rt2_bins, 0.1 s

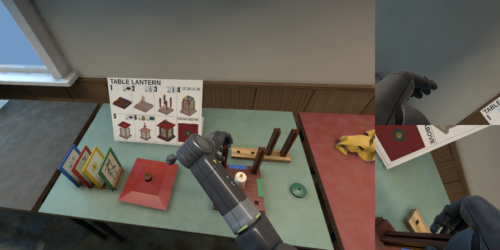R 471 -464 153, -9 -51 -85, 98 -20 1, 19, tips 16 34 124, 22 68 125, 3 67 124, -12 75 122, -28 77 109. L 549 63 585, 47 -17 -87, -81 30 -50, 96, tips 15 12 123, 21 -106 124, 4 -106 125, -13 -107 122, -28 -104 102. Base. Camera 101 -330 750, 66 -4 -75, -13 -99 -6

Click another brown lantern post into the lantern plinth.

0 129 132 139 128 128 128 188 128 124 128 128 130 128 128 131 128 128 130 128 128 130 128 128 128 128 128 128 128 0 128 128 128 128 128 128 128 128 128 128 128 128 128 128 128 128 128 128
